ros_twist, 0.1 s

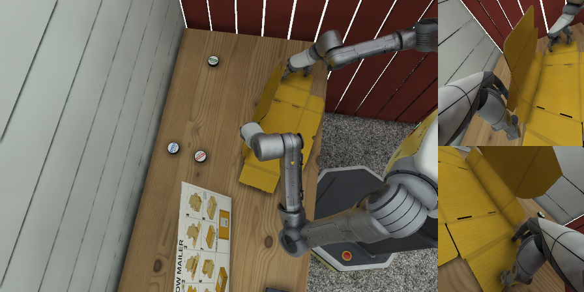R 593 -177 17, 0 0 -100, 71 70 0, 48, tips 12 8 133, 16 97 134, 6 47 80, -11 44 72. L 510 217 186, -4 3 -100, -91 40 5, 23, tips 15 -22 122, 17 -77 123, 7 -47 80, -11 -43 72. Base. Camera 260 577 1388, 26 -21 -94, -76 -64 -7

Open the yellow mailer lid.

right_twist: {linear: {x: 0.000, y: 0.000, z: 0.000}, angular: {x: 0.00, y: 0.00, z: 0.00}}
right_gripper: {position: 0.047}
right_thumb: {thumb_x: 0.000, thumb_y: 0.000, thumb_z: 0.000}
right_index: {index_x: 0.001, index_y: -0.014, index_z: -0.006}
right_middle: {middle_x: 0.000, middle_y: 0.000, middle_z: 0.000}
right_ring: {ring_x: 0.000, ring_y: 0.000, ring_z: 0.000}
left_twist: {linear: {x: -0.130, y: -0.046, z: -0.066}, angular: {x: 0.04, y: 0.11, z: -0.73}}
left_gripper: {position: 0.023}
left_thumb: {thumb_x: 0.000, thumb_y: 0.000, thumb_z: 0.000}
left_index: {index_x: 0.000, index_y: 0.000, index_z: 0.000}
left_middle: {middle_x: 0.000, middle_y: 0.000, middle_z: 0.000}
left_ring: {ring_x: 0.000, ring_y: 0.000, ring_z: 0.000}
cmd_vel: {linear: {x: 0.000, y: 0.000}, angular: {z: 0.00}}
